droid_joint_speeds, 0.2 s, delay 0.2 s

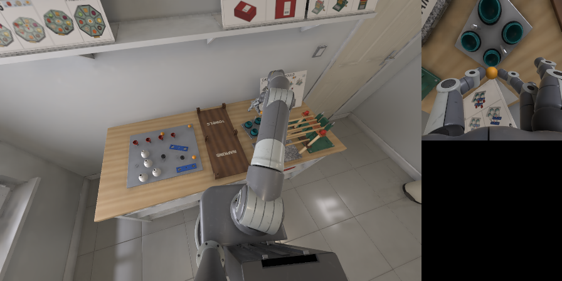R joints 22 71 -5 43 -17 78 -103, 748 -307 137, -1 -1 -100, 57 82 -1, 23, tips 0 -25 176, 30 94 176, 0 22 178, -30 95 176. Torso joints 906. Base. Head -5 57. Camera 9 151 921, 54 -4 -84, -8 -100 0

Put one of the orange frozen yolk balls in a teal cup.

[0.01, 0.21, 0.02, -0.11, 0.03, -0.13, 0.05, 0.94, 0.000, 0.000, 0.000, 0.000, 0.000, 0.000, 0.000, 0.000, 0.000, 0.000, 0.000, 0.000, 0.001, 0.000, 0.000, 0.00, 0.00, 0.00]
